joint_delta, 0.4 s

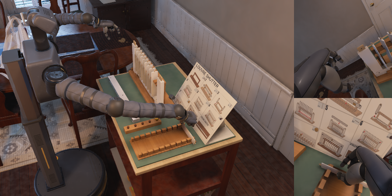R joints 82 51 -102 44 128 -42 -16, 686 -451 83, -2 33 -94, 100 -2 -3, 6, tips 15 32 124, 16 62 126, 6 44 74, -10 40 66, -21 39 60. L joints 91 74 -72 131 53 -76 62, 518 284 325, 35 2 -94, -94 -5 -35, 43, tips 15 -7 124, 15 -86 125, 6 -43 74, -10 -40 66, -22 -39 59. Torso joints 733. Base. Camera 47 -1435 1191, 30 72 -63, 92 -39 -1

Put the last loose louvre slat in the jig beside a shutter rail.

R492498509490510501493499t500501500i500500500m500500500r500500500l500500500 L500500500500500500500501t500500500i500500500m500500500r500500500l500500500
